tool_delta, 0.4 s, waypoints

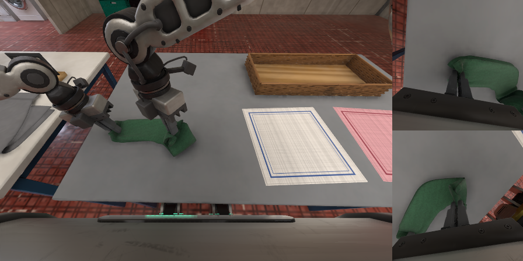R -65 289 201, 13 98 -11, 76 -17 -63, 4. L -265 355 243, 28 96 2, 96 -28 7, 5. Base. Head 0 56. Camera 1173, 0 83 56, 100 0 0

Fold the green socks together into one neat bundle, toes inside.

R494439532484504486497 L500499498491500500499 B500500500 E500499
